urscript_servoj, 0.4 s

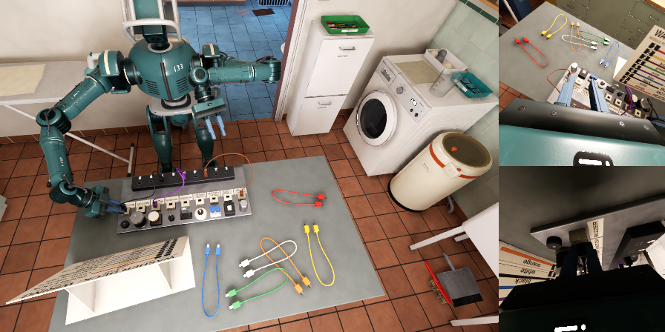R joints 83 42 -94 57 -55 72 100, 589 -240 56, 3 58 -82, -100 6 0, 17. L joints 115 42 -87 120 -114 98 88, 494 176 317, 73 20 -65, 27 -96 1, 28. Torso joints 389. Base. Camera 1079 120 968, -54 17 -82, 22 97 6
servoj([1.4550, 0.7285, -1.6334, 0.9991, -0.9513, 1.2501, 1.7501]) # right
rq_move(216) # right
servoj([2.0018, 0.7360, -1.5247, 2.0872, -1.9893, 1.7185, 1.5406]) # left
rq_move(190) # left
set_torso([0.389])
set_base([0.000, 0.000, 0.0000])

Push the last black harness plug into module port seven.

servoj([1.4627, 0.7317, -1.6371, 1.0097, -0.9584, 1.2512, 1.7626]) # right
rq_move(255) # right
servoj([2.0024, 0.7365, -1.5243, 2.0888, -1.9891, 1.7191, 1.5415]) # left
set_base([0.000, 0.000, -0.0001])
